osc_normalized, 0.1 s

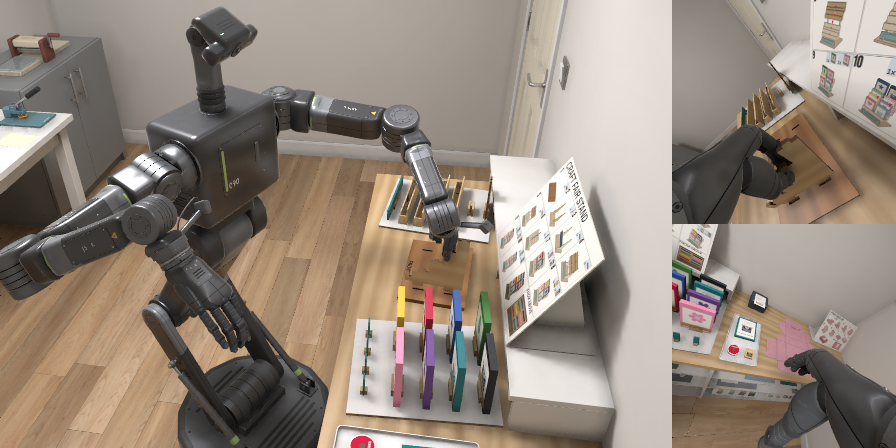R 376 -429 361, 0 0 -100, 100 1 0, 96, tips 15 -12 123, 21 106 124, 4 106 125, -13 107 122, -28 104 102. L 522 243 142, -1 4 -100, 31 -95 -4, 1, tips 15 -38 124, 24 -54 126, 6 -54 125, -10 -43 56, -22 -42 51. Base. Camera 998 -974 1128, -46 68 -57, 83 55 -1

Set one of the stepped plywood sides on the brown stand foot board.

[0.000, 0.000, 0.000, 0.000, 0.000, 0.000, -1.00, 0.000, 0.000, 0.000, 0.000, 0.000, 0.000, 0.000, 0.000, 0.000, 0.000, 0.000, 0.000, 0.000, 0.000, 0.000, 0.000, 0.000, 0.000, 0.000, 0.000, 0.000, 1.00, 0.000, 0.000, 0.000, 0.000, 0.000, 0.000, 0.000, 0.000, 0.000, 0.000, 0.000, 0.000, 0.000, 0.000, 0.000, 0.000, 0.000, 0.000]
